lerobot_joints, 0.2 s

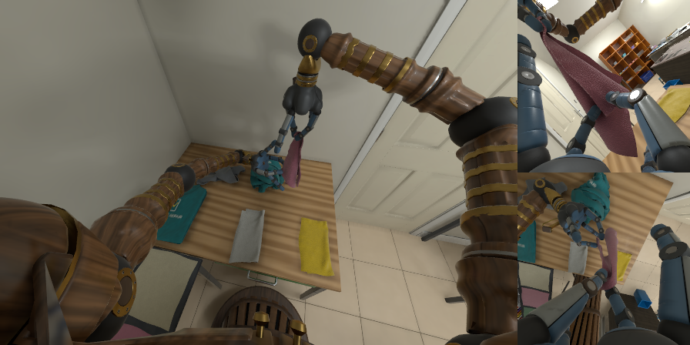R joints 26 96 -76 97 98 -103 -167, 663 -24 1279, 0 0 -100, -50 -86 0, 0, tips 0 -4 181, 115 0 177, -8 12 181, -116 0 177. L joints 26 60 -99 45 -3 98 155, 678 8 1057, -43 -87 26, -90 44 0, 20, tips 0 19 179, 145 0 159, 0 -21 179, -146 0 158. Torso joints 431. Base. Head 11 49. Camera 116 15 1672, 64 12 -76, 18 -98 0
{"right_j1.pos": 25.6, "right_j2.pos": 96.3, "right_j3.pos": -76.2, "right_j4.pos": 96.8, "right_j5.pos": 97.8, "right_j6.pos": -102.8, "right_j7.pos": -166.9, "right_grip.pos": 0, "right_thumb_x.pos": 0.0, "right_thumb_y.pos": -3.7, "right_thumb_z.pos": 180.9, "right_index_x.pos": 115.4, "right_index_y.pos": 0.0, "right_index_z.pos": 176.9, "right_middle_x.pos": -7.7, "right_middle_y.pos": 12.2, "right_middle_z.pos": 181.4, "right_ring_x.pos": -115.7, "right_ring_y.pos": 0.0, "right_ring_z.pos": 177.4, "left_j1.pos": 25.6, "left_j2.pos": 60.5, "left_j3.pos": -98.8, "left_j4.pos": 44.5, "left_j5.pos": -3.4, "left_j6.pos": 97.7, "left_j7.pos": 154.6, "left_grip.pos": 10, "left_thumb_x.pos": 0.0, "left_thumb_y.pos": 18.8, "left_thumb_z.pos": 178.9, "left_index_x.pos": 144.6, "left_index_y.pos": -0.1, "left_index_z.pos": 158.9, "left_middle_x.pos": 0.0, "left_middle_y.pos": -20.7, "left_middle_z.pos": 178.6, "left_ring_x.pos": -146.0, "left_ring_y.pos": 0.0, "left_ring_z.pos": 157.5, "t1.pos": 431.2, "forward.pos": 0.0, "left.pos": 0.0, "turn_left.pos": 0.0, "pan.pos": 10.6, "tilt.pos": 49.0}

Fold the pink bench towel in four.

{"right_j1.pos": 25.5, "right_j2.pos": 96.3, "right_j3.pos": -76.2, "right_j4.pos": 96.8, "right_j5.pos": 97.8, "right_j6.pos": -102.8, "right_j7.pos": -166.9, "right_grip.pos": 0, "right_thumb_x.pos": 0.0, "right_thumb_y.pos": 10.1, "right_thumb_z.pos": 173.9, "right_index_x.pos": 116.0, "right_index_y.pos": 0.0, "right_index_z.pos": 177.2, "right_middle_x.pos": 0.3, "right_middle_y.pos": -9.8, "right_middle_z.pos": 168.4, "right_ring_x.pos": -115.7, "right_ring_y.pos": 0.0, "right_ring_z.pos": 177.4, "left_j1.pos": 25.6, "left_j2.pos": 60.5, "left_j3.pos": -98.7, "left_j4.pos": 44.5, "left_j5.pos": -3.4, "left_j6.pos": 97.7, "left_j7.pos": 154.6, "left_grip.pos": 6, "left_thumb_x.pos": 0.0, "left_thumb_y.pos": 13.8, "left_thumb_z.pos": 178.9, "left_index_x.pos": 146.8, "left_index_y.pos": -0.2, "left_index_z.pos": 157.5, "left_middle_x.pos": 0.0, "left_middle_y.pos": -16.2, "left_middle_z.pos": 178.6, "left_ring_x.pos": -146.9, "left_ring_y.pos": 0.0, "left_ring_z.pos": 157.2, "t1.pos": 431.2, "forward.pos": 0.1, "left.pos": 0.0, "turn_left.pos": 0.0, "pan.pos": 10.6, "tilt.pos": 49.0}
